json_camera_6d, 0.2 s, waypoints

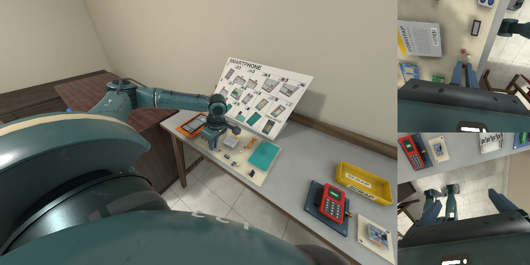R 454 207 73, 0 73 68, 74 46 -49, 110. L 64 62 591, 1 74 68, -71 48 -52, 10. Base. Camera 460, 0 -73 -68
{"right": {"position": [0.454, 0.207, 0.073], "rotation": [0.671, -0.505, 0.543, 0.742, 0.456, -0.492], "gripper": 0.110}, "left": {"position": [0.064, 0.062, 0.591], "rotation": [0.709, 0.474, -0.523, -0.705, 0.482, -0.520], "gripper": 0.010}, "base": [0.000, 0.000, 0.000]}

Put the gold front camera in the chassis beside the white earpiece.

{"right": {"position": [0.454, 0.207, 0.073], "rotation": [0.671, -0.505, 0.543, 0.742, 0.456, -0.492], "gripper": 0.110}, "left": {"position": [0.064, 0.062, 0.591], "rotation": [0.709, 0.474, -0.523, -0.705, 0.483, -0.519], "gripper": 0.007}, "base": [0.000, 0.000, 0.000]}
